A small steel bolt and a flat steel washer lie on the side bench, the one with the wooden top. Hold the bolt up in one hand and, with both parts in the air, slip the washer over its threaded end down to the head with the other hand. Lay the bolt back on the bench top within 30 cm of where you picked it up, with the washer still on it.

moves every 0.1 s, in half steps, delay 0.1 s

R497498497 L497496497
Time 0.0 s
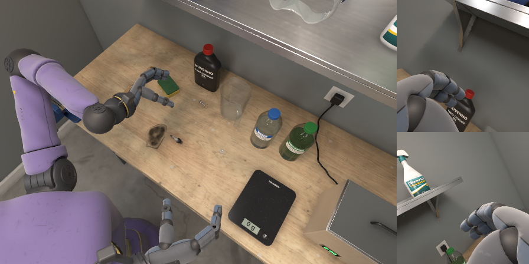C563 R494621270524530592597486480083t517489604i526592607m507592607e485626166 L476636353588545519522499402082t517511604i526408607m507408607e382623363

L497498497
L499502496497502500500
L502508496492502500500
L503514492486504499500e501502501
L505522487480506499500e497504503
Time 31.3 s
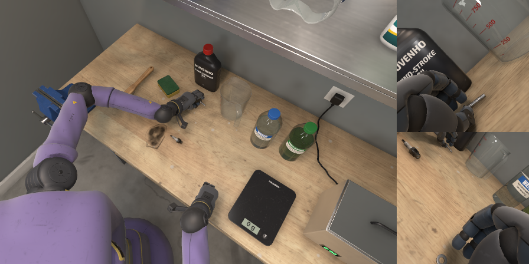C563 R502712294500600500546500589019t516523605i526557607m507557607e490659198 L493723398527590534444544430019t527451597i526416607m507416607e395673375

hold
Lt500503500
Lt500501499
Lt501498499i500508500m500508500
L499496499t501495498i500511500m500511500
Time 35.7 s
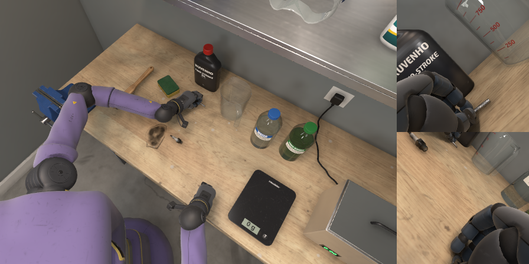C563 R500720296500600500546500589009t517526606i526551607m507551607e489670200 L494722398528590535445544429000t528453600i526437609m507437609e395673375

Rt500506500i500495500m500495500
Rt500506500i500495500m500495500
Rt500507499i500496500m500496500
Rt500504499i500499500m500499500
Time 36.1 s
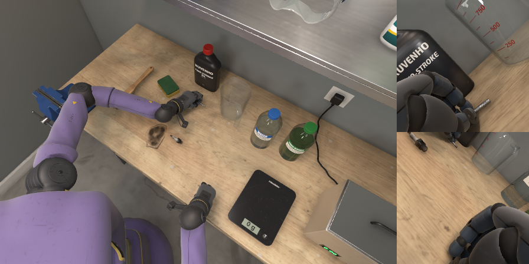C563 R500720296500600500546500589000t517531606i526546607m507546607e489670200 L494722398528590535445544429000t528453600i526437609m507437609e395673375

Rt500507498i500497498m500499499
Rt501510496i500495497m500498498
hold
hold
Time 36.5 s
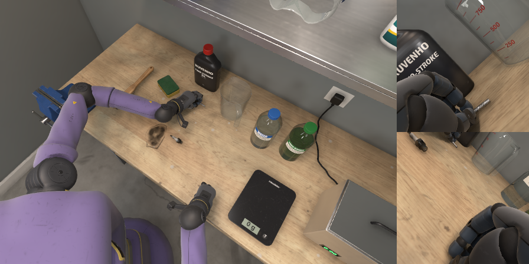C563 R500720297500600500546500589000t517532606i526546606m507546607e489670200 L494722398528590534445544429000t528453600i526437609m507437609e394673375

hold
R497492497 L497488494
R499480496 L498474489499500501500
R502456493501500504500 L498452466489504500500
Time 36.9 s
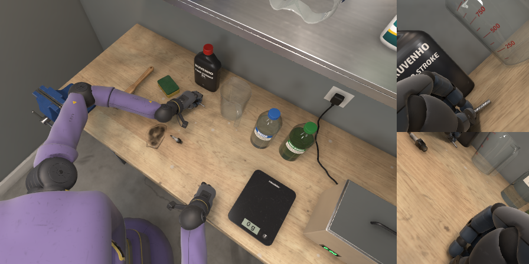C563 R500718296500600500546500589000t517532606i526546606m507546606e489669200 L494720397527590534444543429000t528453600i526438609m507438609e394672375

R503436486504502510500 L497438440477508502500
R508430479507504513500 L496440425470512503500
R511432474508502514500 L497448418467512503500
R512436472508502517500 L499456416466512504500
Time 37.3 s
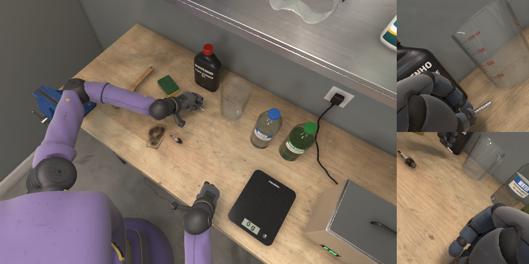C563 R502705293491600504547501588000t517532606i526546606m507546606e491663195 L493708382528595513438528426000t527453600i526438609m507438609e392667375

R514436471509504519500 L498460412466512504500
R515436469509504519500 L498464409466514504500
R515436467509504522500 L498466409466514504500
R516438464509504522500 L498468407467512503500
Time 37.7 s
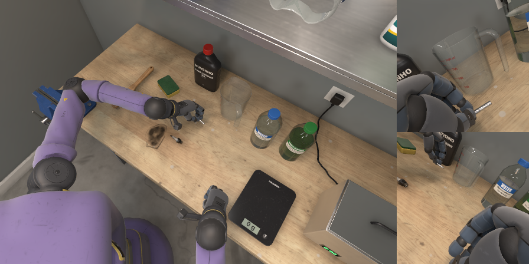C563 R505691287476597511550503587000t517532606i526546606m507546607e493661188 L494701362525596485431507428000t527453600i526438609m507438609e393667376

R516442464509504522500 L498468404467512503500
R514444465509504522500 L498470404466512504500
R514446465509504522500 L499470405466512504500
R513450467511504520500 L498472404467512503500e537514496
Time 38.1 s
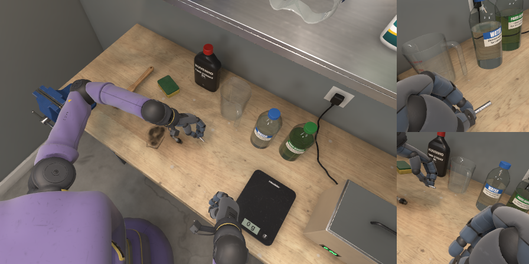C563 R509679280461590518552505586000t517532606i526546606m507546607e494659182 L494695340520589460425488436000t527453600i526438609m507438609e399670375

R511454468512504522500 L498472404467512503500
R508460468510504523500 L498472404469512504500
R507464472509504522500 L499474402470512503500
R502472479508504520500 L499472402472510502500
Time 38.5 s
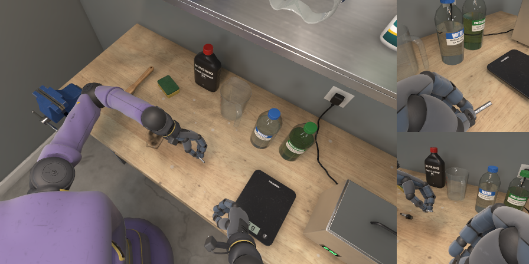C563 R511670274447581526553508584000t517532606i526546606m507546606e494660178 L494689319513578438420472448000t527453600i526438609m507438609e409674374

R498482486506502516500 L498472401472510502500
R493494493505502512500 L498472401473510503500
R490500498 L498472404473510503500
R492500500503500503500 L498474412477508502500e555514474
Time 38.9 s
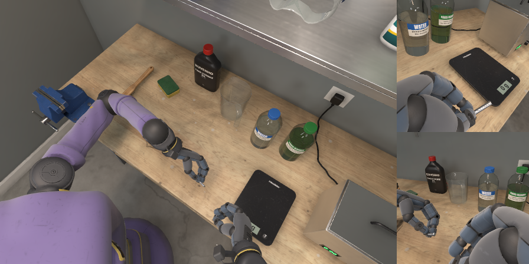C563 R510668273441575529554510584000t517532606i526546606m507546607e494661176 L494683297506563423417460461000t527453600i526438609m507438609e421679369

L497476426484506501500
R497498497500500500500 L497480443
L497486459
L498490477
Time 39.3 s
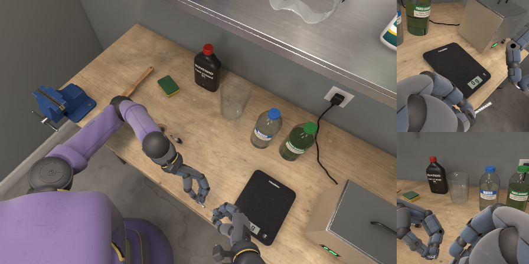C563 R510668273440575530554510584000t517532606i526546606m507546607e494662176 L494679285504558418416457466000t527453600i526438609m507438609e430680365

hold
hold
hold
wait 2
L497500500
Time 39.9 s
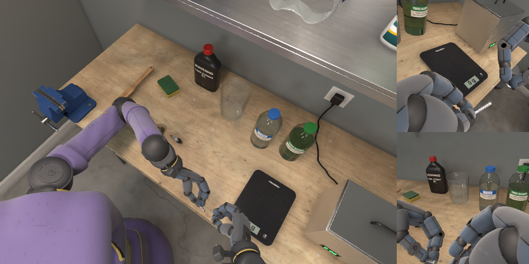C563 R510668273440575530554510584000t517532606i526546606m507546607e494662176 L494679284504558418416457466000t527453600i526438609m507438609e431680364

hold
hold
hold
R489500502502506496500
R478502509505510490500
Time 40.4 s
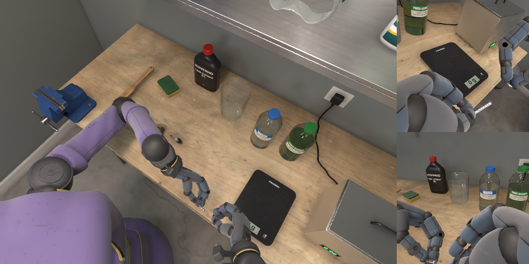C563 R510668273441575530554509584000t517532606i526546606m507546607e494662176 L494679284504558418416457466000t527453600i526438609m507438609e431680364

R470504512508514488500
R468506513508516488500
R476506509506514492500
R483504508503508494500
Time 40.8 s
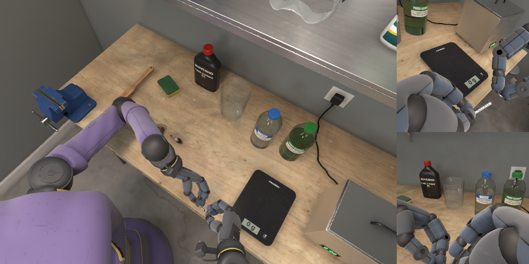C563 R504670276452578540564500577000t517532606i526546606m507546607e494662171 L494679284504558418416457466000t527453600i526438609m507438609e431680364

R491502503503504497500
hold
R497498497
hold
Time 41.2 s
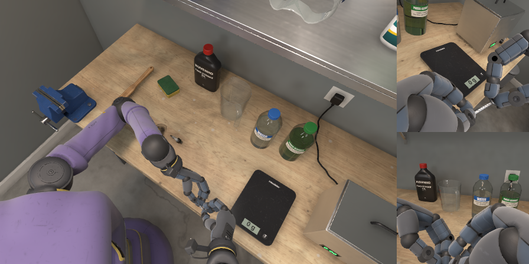C563 R503671277454578542565498576000t517532606i526546606m507546607e494662170 L494679284504558418416457466000t527453600i526438609m507438609e431680364

hold
hold
hold
R497498500
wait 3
R496498496
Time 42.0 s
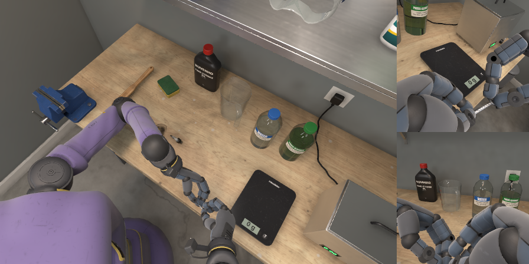C563 R503671277454578542565498576000t517532606i526546606m507546607e494662171 L494679284504558418416457466000t527453600i526438609m507438609e431680364

hold
R494500497
R494502500
R494504503
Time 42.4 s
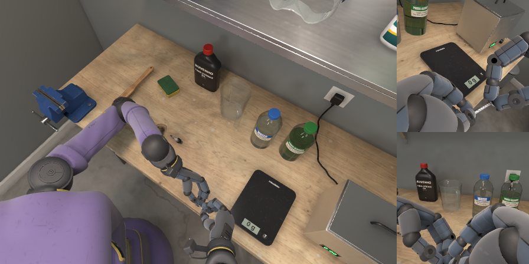C563 R502671277454578542565498576000t517532606i526546606m507546607e494663170 L494679284504558418416457466000t527453600i526438609m507438609e431680364

R493506504
R491506505
R493504504
R493504504
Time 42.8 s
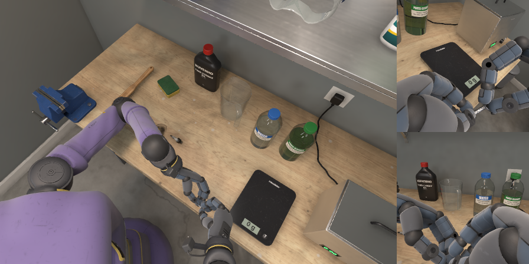C563 R501673278454578542565498576000t517532606i526546606m507546607e494663171 L494679284504558419416457465000t527453600i526438609m507438609e431680364

R499496496
hold
hold
hold
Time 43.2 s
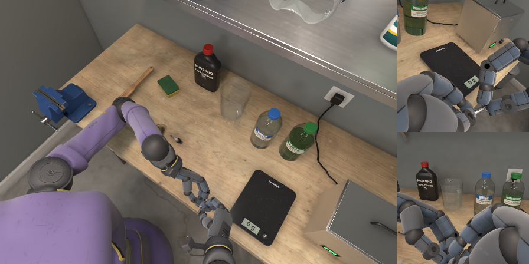C563 R501673278454578542565498576000t518532606i526546607m507546607e494663171 L494679284504558418416457466000t528453600i526438609m507438609e431680364

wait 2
R499496499497500497500
R497496500492500494500
R497494500489500491500
R496494501488500490500 L497498500
